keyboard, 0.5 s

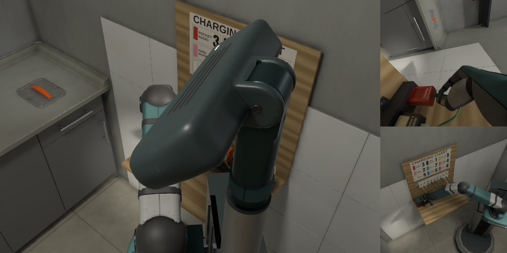R -94 1013 1194, 39 81 43, -59 -14 79, 0, tips 13 38 123, 16 56 125, 7 45 63. Base. Camera 1989, 0 67 74, 100 0 0

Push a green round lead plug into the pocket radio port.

> f3 s1
